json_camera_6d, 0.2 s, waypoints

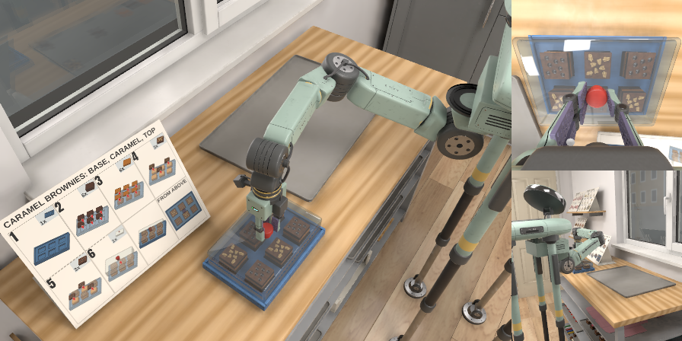R 24 139 1078, 0 67 74, -60 60 -54, 32. Base. Camera 989, 0 -67 -74
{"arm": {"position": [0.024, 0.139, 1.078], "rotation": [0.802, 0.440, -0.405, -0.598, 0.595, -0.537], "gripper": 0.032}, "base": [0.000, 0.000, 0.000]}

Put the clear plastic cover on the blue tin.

{"arm": {"position": [0.024, 0.143, 1.083], "rotation": [0.801, 0.441, -0.405, -0.598, 0.595, -0.536], "gripper": 0.025}, "base": [0.000, 0.000, 0.000]}
